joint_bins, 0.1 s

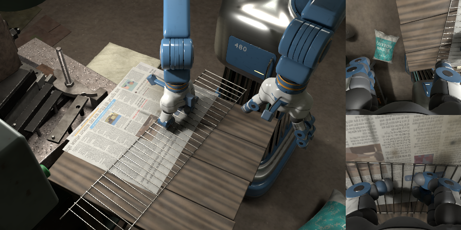R joints -5 69 20 60 -42 66 -143, 591 -15 15, -3 0 -100, -100 1 3, 34, tips 0 -29 107, 15 27 109, -15 27 109. L joints -6 41 -13 72 -13 66 91, 571 240 154, 0 0 -100, 0 -100 0, 115, tips 0 72 116, 15 -71 117, -15 -71 117. Torso joints 160. Camera 1101 345 771, -51 -37 -77, -59 80 0

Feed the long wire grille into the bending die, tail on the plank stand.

128 128 128 128 128 128 128 66 128 130 128 128 126 128 128 126 128 128 128 128 128 128 128 128 255 128 128 128 128 128 128 128 128 128 128
